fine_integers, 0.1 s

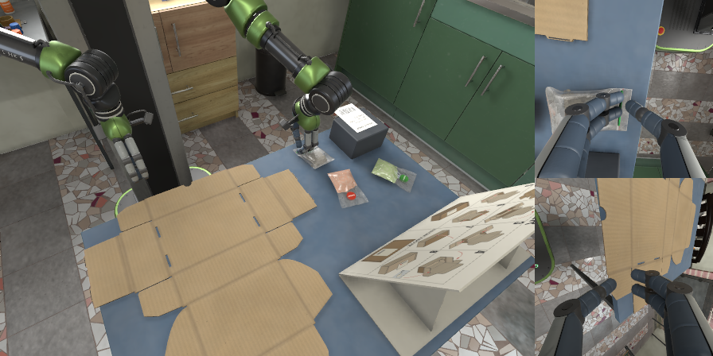R 294 -79 78, 64 1 -77, 77 1 64, 20, tips 0 -19 146, 12 18 147, -12 17 147. L 362 361 17, 0 0 -100, -100 3 0, 2, tips 0 11 145, 12 -9 146, -12 -9 146. Base. Camera 852 -83 640, -53 36 -77, 53 85 3
29364,-7930,7833,18060,18334,6705,1951,0,-1883,14567,1152,1807,14661,-1151,1749,14674,36243,36077,1664,-21920,22481,-2,244,0,1073,14523,1152,-865,14632,-1152,-897,14636,0,0,0

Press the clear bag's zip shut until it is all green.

29408,-7922,7799,18044,18361,6696,2000,0,-1910,14575,1152,1783,14708,-1152,1802,14649,36209,36124,1795,-21891,22450,-73,376,0,1019,14570,1151,-906,14698,-1151,-963,14702,-4,6,-2
